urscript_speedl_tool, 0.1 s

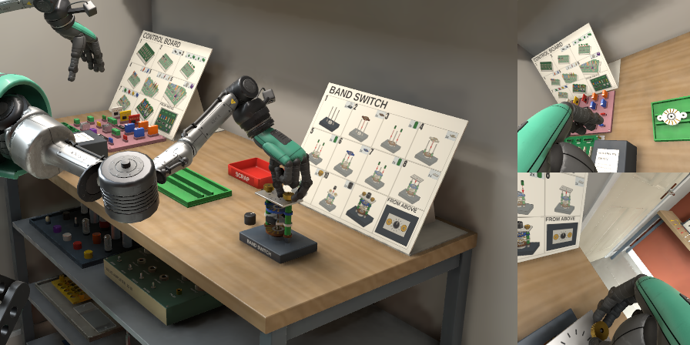R 65 551 1393, 0 100 1, 90 0 -43, 17, tips 14 31 125, 24 63 125, 7 64 126, -10 40 66, -22 39 60. L -421 398 1799, 0 100 0, -39 0 -92, 96, tips 15 12 123, 21 -106 124, 4 -106 125, -13 -107 122, -28 -104 102. Base. Camera 1525, 0 34 94, 100 -1 0

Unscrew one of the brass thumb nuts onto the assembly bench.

speedl(in_tool([0.001, -0.007, 0.004, 0.03, 0.00, -1.94]), a=5) # right
rq_move(255) # right
set_thumb([0.005, 0.043, -0.012]) # right
set_index([-0.005, -0.023, -0.007]) # right
set_middle([-0.001, -0.021, -0.007]) # right
set_ring([0.000, 0.000, -0.009]) # right
set_little([0.000, 0.000, -0.009]) # right
speedl(in_tool([0.000, 0.000, 0.000, 0.00, 0.00, 0.00]), a=5) # left
rq_move(0) # left
set_thumb([0.000, 0.000, 0.000]) # left
set_index([0.000, 0.000, 0.000]) # left
set_middle([0.000, 0.000, 0.000]) # left
set_ring([0.000, 0.000, 0.000]) # left
set_little([0.000, 0.000, 0.000]) # left
set_base([0.000, 0.000, 0.00])
